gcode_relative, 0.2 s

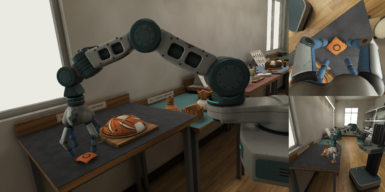R 691 203 58, 0 0 -100, 99 -13 0, 81, tips 0 -50 157, 50 0 157, 0 50 157, -50 0 157. Base. Camera 155 677 371, 47 -85 -22, -88 -46 -11

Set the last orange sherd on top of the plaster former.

G91 G1 X-0.4 Y-0.2 Z-13.8 A0.2 B0.2 C0.0 S71.0
M100 (thumb) 0.0 2.5 0.0
M100 (index) -2.5 0.0 0.0
M100 (middle) 0.0 -2.5 0.0
M100 (ring) 2.5 0.0 0.0
